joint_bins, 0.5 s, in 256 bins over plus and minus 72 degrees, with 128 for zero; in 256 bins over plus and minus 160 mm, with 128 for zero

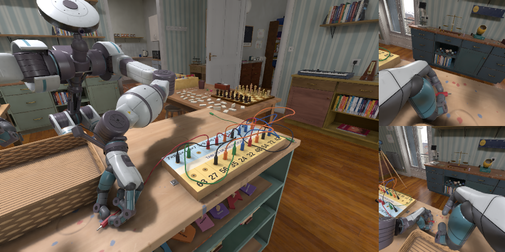R joints 139 80 -92 102 96 -54 40, 763 -429 227, 6 48 -88, 99 -13 0, 11, tips 24 36 133, 26 81 136, 8 54 92. L joints 115 1 -93 73 37 -51 117, 874 -356 0, 11 -63 -77, -98 -21 2, 0, tips 24 -43 133, 28 -69 136, 8 -55 79. Torso joints 280. Camera 1193 -467 372, -53 74 -41, 82 58 -2

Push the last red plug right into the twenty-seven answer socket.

128 128 128 128 128 128 128 23 128 128 128 128 128 128 128 128 128 133 130 130 131 135 124 122 0 128 128 128 128 128 128 128 128 128 129
